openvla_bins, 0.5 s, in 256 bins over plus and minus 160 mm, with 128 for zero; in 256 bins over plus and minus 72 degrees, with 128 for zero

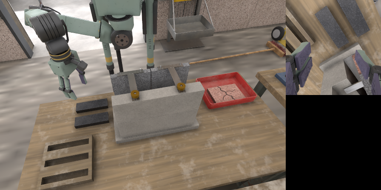R -254 -29 665, 4 66 75, 39 -70 60, 72. Base. Camera 711, -4 -66 -75

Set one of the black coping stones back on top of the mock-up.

131 189 198 127 103 100 152 128 128 128
